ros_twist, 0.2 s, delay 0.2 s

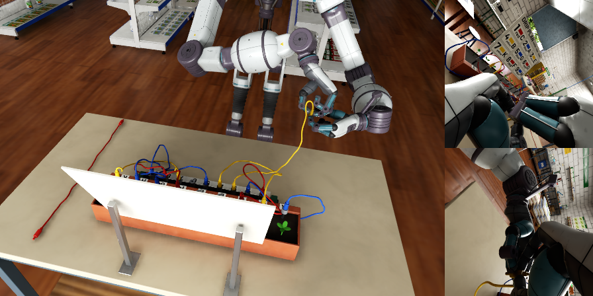R 658 244 239, 59 -19 -78, 25 97 -4, 1, tips 24 38 133, 28 64 135, 8 55 84. L 645 234 228, -25 -97 0, -96 25 11, 0, tips 24 -44 134, 27 -72 136, 9 -56 79. Base. Camera 1589 101 861, -74 -13 -66, -21 98 4

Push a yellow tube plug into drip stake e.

right_twist: {linear: {x: 0.000, y: 0.000, z: 0.000}, angular: {x: 0.00, y: 0.00, z: 0.00}}
right_gripper: {position: 0.000}
right_thumb: {thumb_x: 0.000, thumb_y: 0.000, thumb_z: 0.000}
right_index: {index_x: 0.000, index_y: 0.000, index_z: 0.000}
right_middle: {middle_x: 0.000, middle_y: 0.001, middle_z: -0.008}
left_twist: {linear: {x: 0.000, y: 0.000, z: 0.000}, angular: {x: 0.00, y: 0.00, z: 0.00}}
left_gripper: {position: 0.006}
left_thumb: {thumb_x: 0.002, thumb_y: 0.023, thumb_z: -0.002}
left_index: {index_x: -0.005, index_y: -0.030, index_z: -0.002}
left_middle: {middle_x: 0.000, middle_y: 0.003, middle_z: 0.010}
cmd_vel: {linear: {x: 0.000, y: 0.000}, angular: {z: 0.00}}
